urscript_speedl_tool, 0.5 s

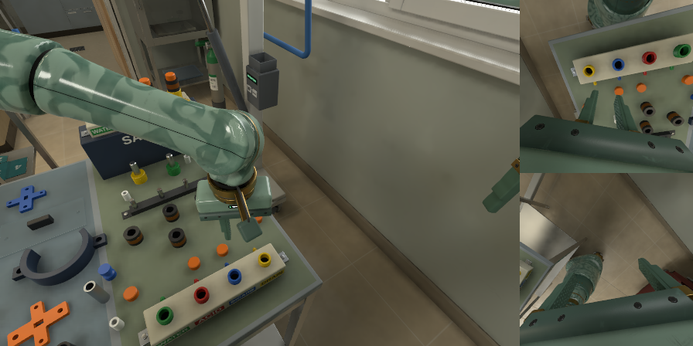R 397 286 220, 0 100 0, 100 0 -9, 110. L -39 402 250, 1 100 0, -100 1 -9, 30. Base. Head 5 45. Camera 1365, 0 71 71, 100 0 0

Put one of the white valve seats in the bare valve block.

speedl(in_tool([0.000, 0.000, 0.000, 0.00, 0.00, 0.00]), a=5) # right
rq_move(0) # right
speedl(in_tool([-0.129, 0.190, 0.018, 0.01, 0.01, -0.24]), a=5) # left
rq_move(186) # left
set_base([0.000, 0.000, 0.000])
set_head([0.00, 0.00])
